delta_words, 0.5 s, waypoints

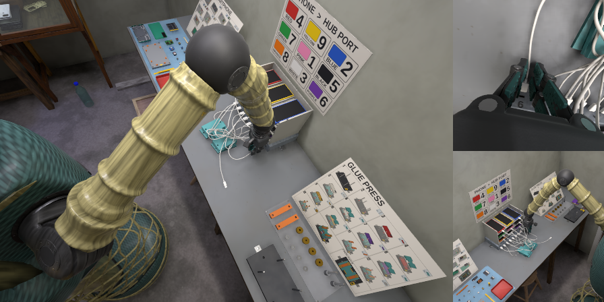R 224 909 515, 6 100 2, -41 0 91, 15. Base. Camera 943, 9 87 48, 100 -10 0

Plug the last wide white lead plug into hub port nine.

R right 2 down 1 away 3 tipaway 0 close 15 B500500500
